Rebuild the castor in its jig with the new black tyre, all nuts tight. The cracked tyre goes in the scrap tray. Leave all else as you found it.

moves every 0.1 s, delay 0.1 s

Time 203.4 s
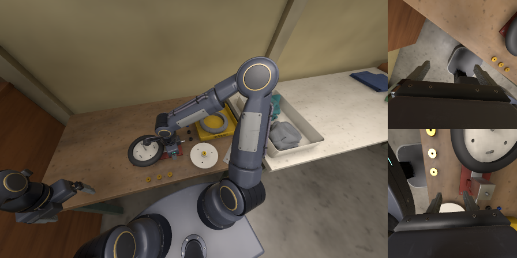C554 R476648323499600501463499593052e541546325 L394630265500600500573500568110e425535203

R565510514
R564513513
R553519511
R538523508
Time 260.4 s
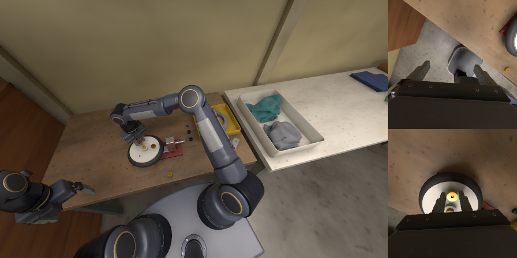C554 R424656344500600500543500590033e499576338 L394630264500600500573500568110e426535203

R501500499500443500500e503512508
R501500500500442500500
R501499500500443500500
R501499499500443500500e502510505
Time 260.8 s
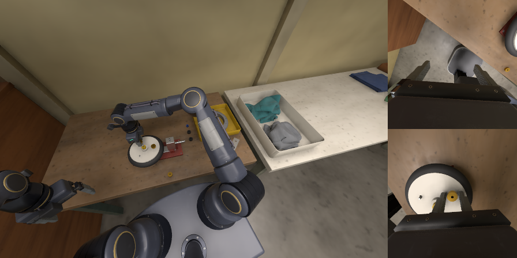C554 R424656343500600500472500596033e500580341 L394630265500600500573500568110e426535203

R501499500500442500500
R501499500500442500500
R501499500500442500500e503511505
R501499499500442501500
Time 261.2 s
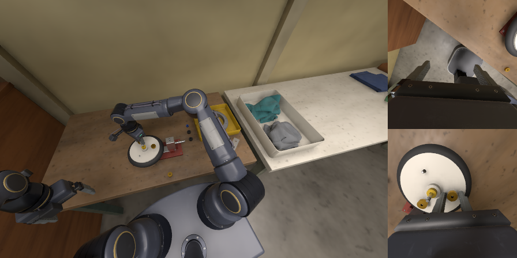C554 R423656344500600500406500534033e501585343 L394630264500600500573500568110e426535203

R502500500500443500500
R501499499500443500500
R501499499500443500500e501508503
R501499500500443500500
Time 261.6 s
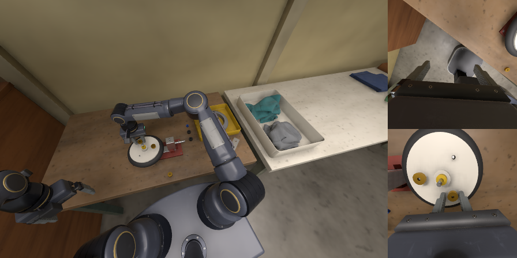C554 R424656343500600500408500462033e501587344 L394630264500600500573500568110e426535203

R501499500500442500500e501509503
R501499499500447500500
R501500499500465501500
R501499500500486501500
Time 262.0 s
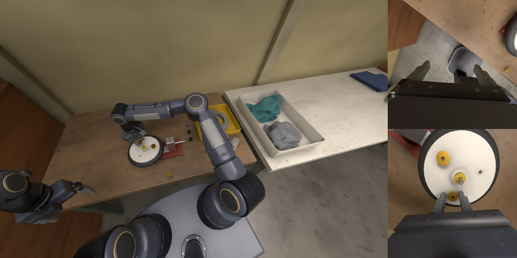C554 R424656343501600500464500407033e501590345 L394630264500600500573500568110e426535203

R501499500500498500500
hold
hold
R501499499500501500467
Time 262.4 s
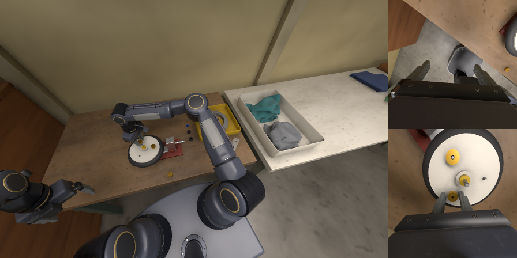C554 R424656344500600500475500403033e502590345 L394630264500600500573500568110e426535203

R501499499500503500500
R501499500500508500500
R501499500500516501500e501501501
R501499500500533501500
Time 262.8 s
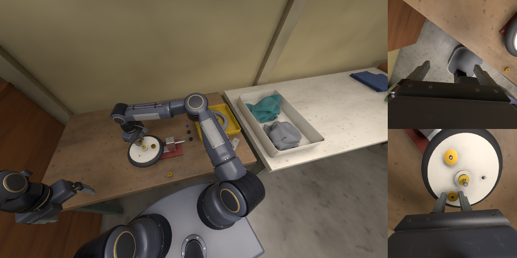C554 R423656343500600500470500405026e501590345 L394630264500600500573500568110e426535203

R501499500500549500500
R501499500500555500500e499495498
R501499500501558500500
R501499500501558500500
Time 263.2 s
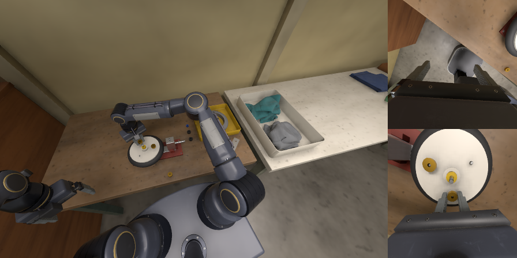C554 R424656344500600500415500448025e501588344 L394630264500600500573500568110e426535203

R501499500501558500500
R501500500500558500500e500493497
R501500500500558500500
R502499500501557500500e499493497
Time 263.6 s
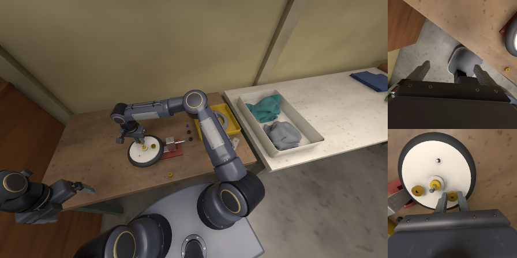C554 R423656343500600499402500519025e501585343 L394630265500600500573500568110e426535203

R502499500501558500500
R502500500501558500500
R501500500501558500500
R502500500501557500500e497492495
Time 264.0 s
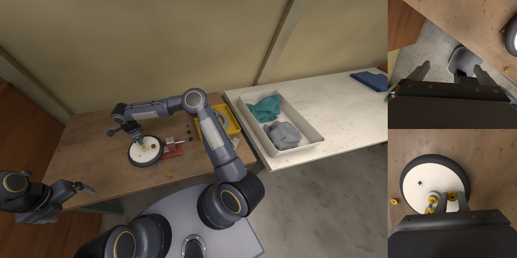C554 R423656343500600500458500591025e500580341 L394630265500600500573500568110e426535203

R502500500500557500500
R502500500500558500500
R502500500501558500500e496490493
R502499500501557499500
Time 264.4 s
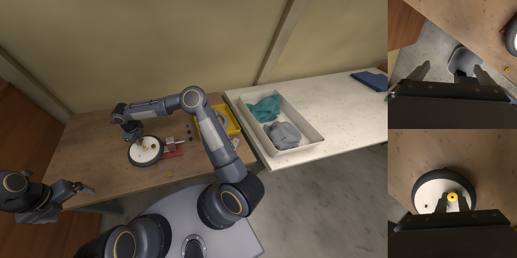C554 R423656343500600500539501592025e499576338 L394630265500600500573500568110e426535203

R502500500500557499500
R502499500500557500500e496490492
R502499500501558500500
R502499500500557499500e495492492
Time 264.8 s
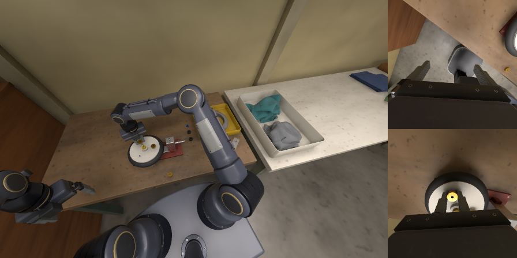C554 R424656344500600500591501542025e498573336 L394630265500600500573500568110e426535203

R501500500500558499500
R501499500500559499500
R502499500501555500500e495492491
R502499500501533500500
